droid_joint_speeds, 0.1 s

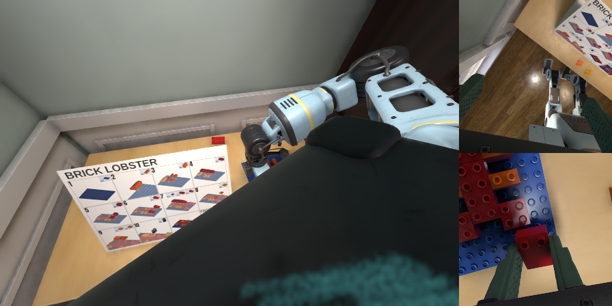R joints 108 58 -122 125 -104 71 -3, 311 -291 59, -20 -9 -98, -94 32 16, 30. L joints 11 140 44 84 -40 113 -151, 371 332 633, 0 0 -100, 0 -100 0, 110. Torso joints 447. Base. Head -35 54. Camera 150 -42 611, 48 -34 -81, -58 -82 0

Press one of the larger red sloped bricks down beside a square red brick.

[0.00, 0.00, 0.00, 0.00, 0.00, 0.00, 0.00, 1.00, 0.00, 0.00, 0.00, 0.00, 0.00, 0.00, 0.00, 0.00, 0.000, 0.000, 0.000, 0.00, 0.00, 0.00]
